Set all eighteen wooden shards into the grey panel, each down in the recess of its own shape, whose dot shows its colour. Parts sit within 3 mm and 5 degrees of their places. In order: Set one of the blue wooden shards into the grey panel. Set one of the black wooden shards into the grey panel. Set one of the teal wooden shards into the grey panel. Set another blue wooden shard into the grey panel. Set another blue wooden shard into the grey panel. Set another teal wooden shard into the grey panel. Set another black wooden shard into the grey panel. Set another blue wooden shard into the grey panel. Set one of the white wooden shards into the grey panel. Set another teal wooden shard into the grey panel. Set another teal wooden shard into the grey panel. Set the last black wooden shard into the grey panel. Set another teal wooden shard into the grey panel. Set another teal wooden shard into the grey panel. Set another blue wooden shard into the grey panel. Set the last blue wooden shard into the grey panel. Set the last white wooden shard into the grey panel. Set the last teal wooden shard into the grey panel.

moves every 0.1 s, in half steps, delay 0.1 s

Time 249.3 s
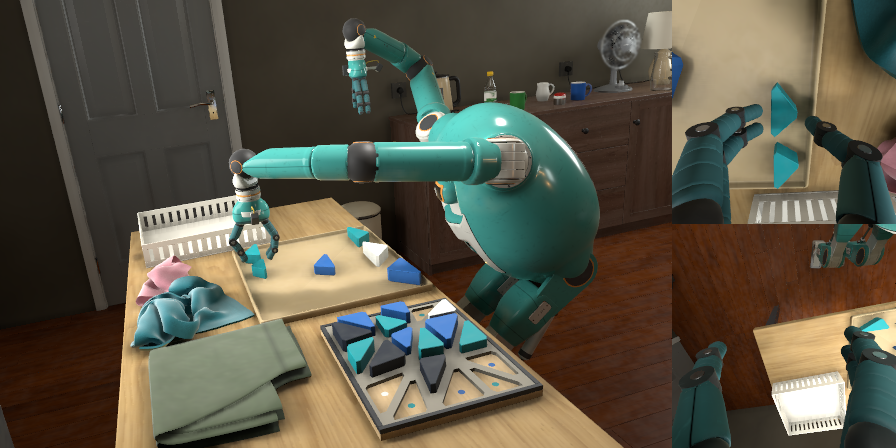C520 R512576723500600500516500401126t500425646i512574647m488574647e566553760 L436643590500600500402500479046t500532646i512469647m488469647e506583563

L500504500t500497499i500502499m500502499
L498508500500502500500t500494499i500505499m500505499
L499512502t500498500i500502500m500502500
L500516502t500501500m500500501
L500520500i500499501
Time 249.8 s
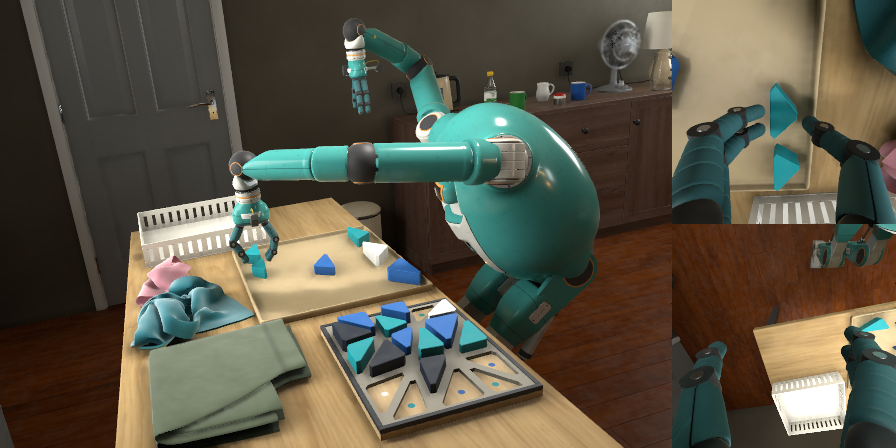C520 R512576723500600500516500401126t500425646i512574647m488574647e566553760 L436644590500600500402500480039t500528645i512472646m488472646e506584563

L500520500i500499500m500499500
L500516500
L500512500
L500508500
